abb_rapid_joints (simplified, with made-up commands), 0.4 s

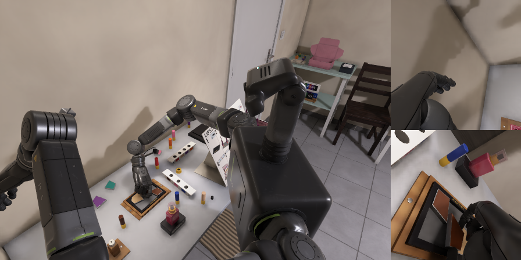R joints 73 57 -104 79 133 -60 -133, 423 -280 866, 27 20 -94, -59 81 0, 21, tips 17 22 106, 17 71 108, 6 45 62, -10 42 56, -22 42 51. L joints 105 20 -72 79 68 -96 54, 559 70 1297, 0 0 -100, -100 0 0, 96, tips 15 12 123, 21 -106 124, 4 -106 125, -13 -107 122, -28 -104 102. Torso joints 388. Base. Camera 210 424 1732, -4 -81 -58, -100 4 1
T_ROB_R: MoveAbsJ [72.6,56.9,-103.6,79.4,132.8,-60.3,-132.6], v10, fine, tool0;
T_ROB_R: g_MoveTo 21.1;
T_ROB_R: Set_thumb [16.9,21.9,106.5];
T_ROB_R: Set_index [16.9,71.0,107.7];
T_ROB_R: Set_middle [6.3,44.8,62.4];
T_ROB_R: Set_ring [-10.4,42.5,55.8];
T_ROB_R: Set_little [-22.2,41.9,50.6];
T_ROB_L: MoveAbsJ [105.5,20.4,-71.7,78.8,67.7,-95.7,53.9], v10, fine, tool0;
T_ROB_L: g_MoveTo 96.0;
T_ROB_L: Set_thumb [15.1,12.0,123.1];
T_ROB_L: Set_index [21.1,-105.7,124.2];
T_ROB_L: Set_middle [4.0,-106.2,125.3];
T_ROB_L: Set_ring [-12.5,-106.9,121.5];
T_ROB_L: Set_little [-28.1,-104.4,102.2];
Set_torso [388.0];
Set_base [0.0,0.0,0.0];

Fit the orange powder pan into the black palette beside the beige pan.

T_ROB_R: MoveAbsJ [72.4,56.8,-103.5,78.9,132.9,-60.6,-132.9], v10, fine, tool0;
T_ROB_R: g_MoveTo 6.2;
T_ROB_R: Set_thumb [17.4,27.8,105.3];
T_ROB_R: Set_index [18.0,64.2,105.5];
T_ROB_R: Set_middle [6.3,44.8,62.3];
T_ROB_R: Set_ring [-10.6,42.7,55.5];
T_ROB_R: Set_little [-21.8,41.9,50.6];
